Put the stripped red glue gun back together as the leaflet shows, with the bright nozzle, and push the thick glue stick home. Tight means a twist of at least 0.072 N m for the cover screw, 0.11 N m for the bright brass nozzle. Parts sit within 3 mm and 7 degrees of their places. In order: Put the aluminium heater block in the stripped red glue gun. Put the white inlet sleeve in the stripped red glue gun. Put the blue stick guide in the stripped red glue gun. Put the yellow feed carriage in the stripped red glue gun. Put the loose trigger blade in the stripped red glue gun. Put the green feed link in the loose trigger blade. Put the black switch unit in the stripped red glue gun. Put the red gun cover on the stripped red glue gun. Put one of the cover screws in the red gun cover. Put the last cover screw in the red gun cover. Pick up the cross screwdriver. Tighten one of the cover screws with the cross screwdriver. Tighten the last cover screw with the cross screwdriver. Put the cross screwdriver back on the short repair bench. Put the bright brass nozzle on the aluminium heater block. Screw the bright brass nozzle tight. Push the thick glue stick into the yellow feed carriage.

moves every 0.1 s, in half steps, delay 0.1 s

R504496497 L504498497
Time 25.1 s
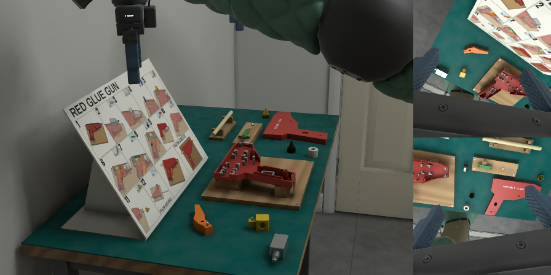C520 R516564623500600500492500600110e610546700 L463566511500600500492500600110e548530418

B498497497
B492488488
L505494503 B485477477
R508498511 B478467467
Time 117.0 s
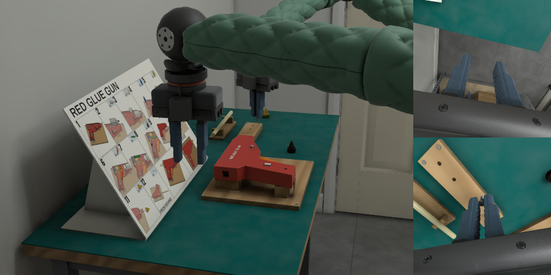C520 R530628628500600500580500440008e614549722 L488597479500600500596500471032e588544400

R509480419500406500500e444504459
R509482421500408500500e444508459
R509482419500406500500e444508457
R509484421498408500500e446508454
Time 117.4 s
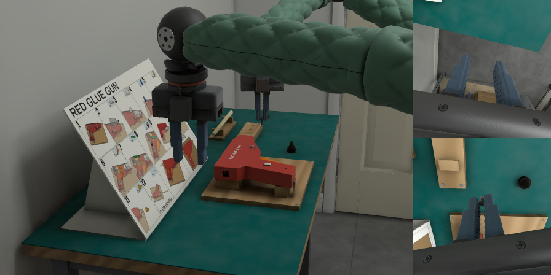C520 R532625610500600501600500505008e604548714 L488597479500600500596500471032e588545400

R509484421498408498500e443510451
R509484419500406500500e443512451
R509484421500408500500e443516449
R511486421500406500500e444516447
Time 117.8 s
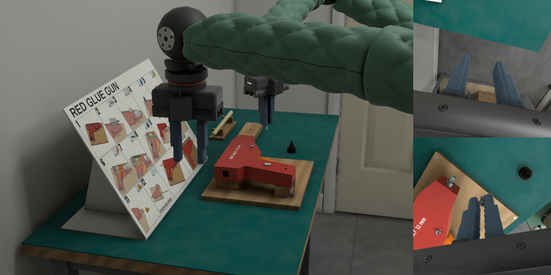C520 R533622593500600500575500567008e593548705 L488597479500600500596500471032e588544400

R509486421498408500500e446516444
R509486419498408500500e446520442
R509486421500408500500e445522438
R509490421500406500500e447522436
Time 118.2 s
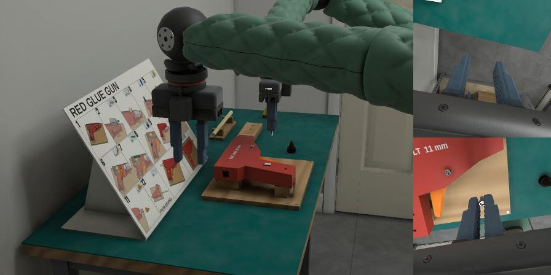C520 R535619576500600500516500599008e583550694 L488597479500600500596500471032e588544400

R509490419500408500500e448522436
R511490419500408500500e450526433
R511492421500408500500e452528433
R509496421498410500500e454530431
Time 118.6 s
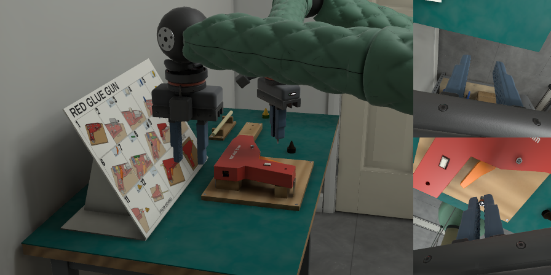C520 R536617558500600501450500586008e573554681 L488597479500600500596500471032e588544400

R509502421498416500500e455530428
R508508426500430500500
R509516444500452500500
R504522467498478500500
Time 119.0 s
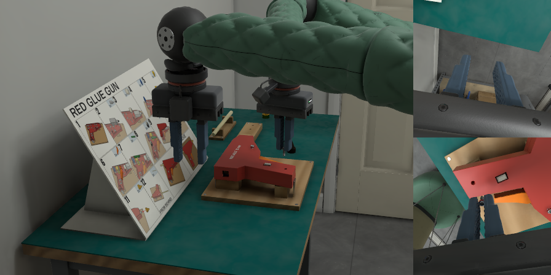C520 R538619542500600501411500546008e565558666 L488597479500600500596500471032e588544400

R504516487498492500500
R504506497
hold
hold
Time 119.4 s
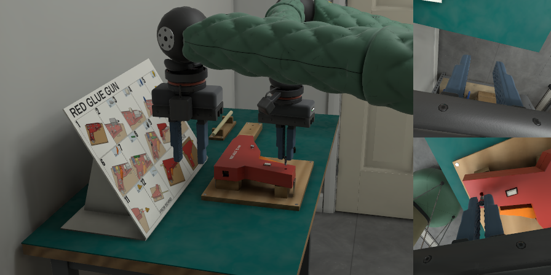C520 R538622539500600500409500540008e562561663 L489596479500600500596500471032e588544400

hold
hold
R502500502
R502502502
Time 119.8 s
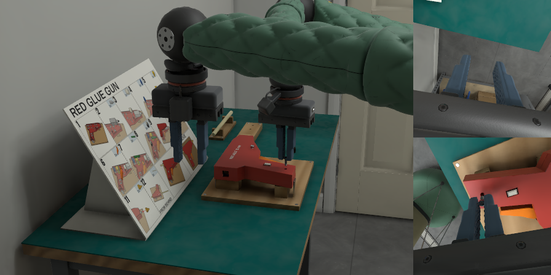C520 R538622539500600500409500540008e562561662 L488597479500600500596500471032e588544400

R502504502
R502504502
R502504502
R502504502
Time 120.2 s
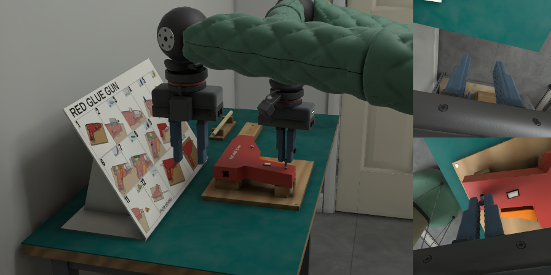C520 R538624539500600500409500541008e562562662 L488597479500600500596500471032e588544400

R502504502
hold
hold
hold
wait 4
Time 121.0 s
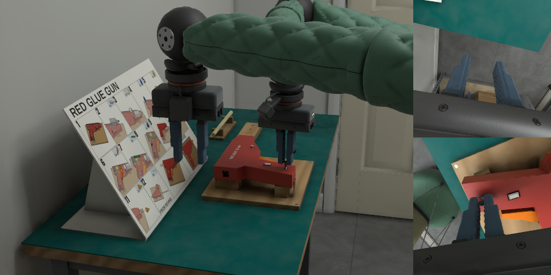C520 R538625539500600500409500541008e562563662 L488597479500600500596500471032e588544400

R502502502
R504506501
R504510501
R502508502
hold
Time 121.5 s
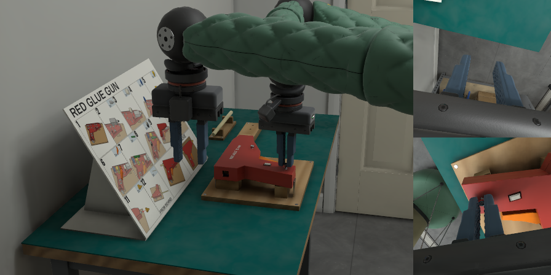C520 R538626539500600500409500541008e562563663 L488597479500600500596500471032e588544400

R502500502500502500500
R502498502498514502500
R502498502500530502500e499494494
R502498502500564500500
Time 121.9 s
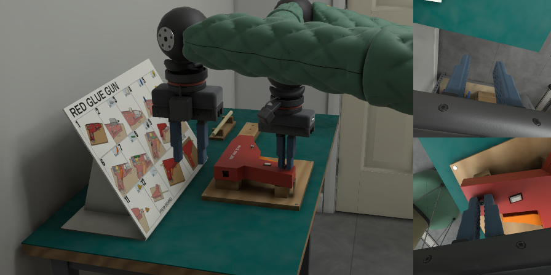C520 R538627539500600500410500544008e562564663 L488597479500600500596500471032e588544400

R502498502500596500500e504474489
R502498502500610500500
R502498502500614500500
R502498502500614500500e504474487
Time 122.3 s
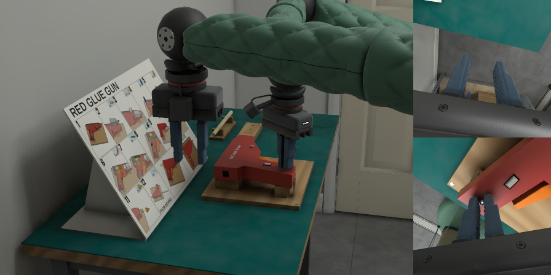C520 R538627539500600500453500588008e563557662 L489597479500600500596500471032e588544400

R502498502500614500500
R502498502500614500500e507464483
R502498502500614500500
R502498502500616500500
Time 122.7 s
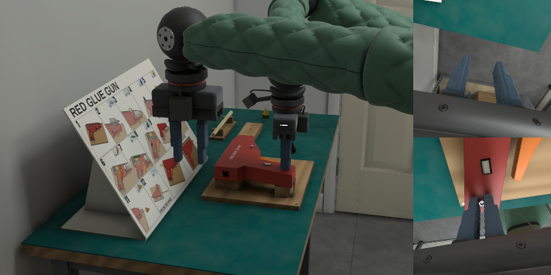C520 R538627539500600500533500594008e565550660 L488597479500600500596500471032e588544400

R502498502500614500500e509466480
R502498502500616500500
R502498502500614502500e512458476
R500498502500614502500
